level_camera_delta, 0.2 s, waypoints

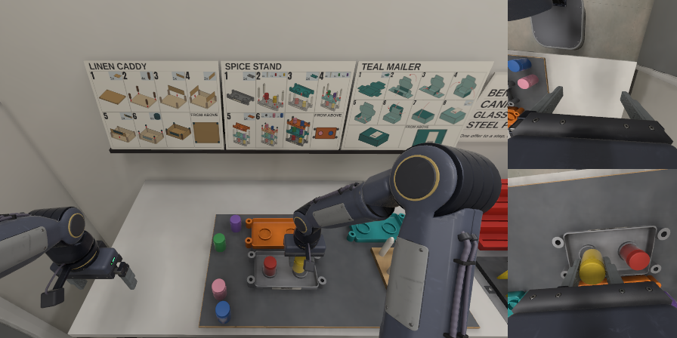R 142 701 363, 0 100 -1, -100 0 0, 41. L -347 570 242, 0 100 0, -100 0 0, 110. Base. Head 0 41. Camera 787, 0 66 75, 100 0 0

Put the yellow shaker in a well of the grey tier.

R509513506501500500490 L500500500500500500500 B500500500 E499500
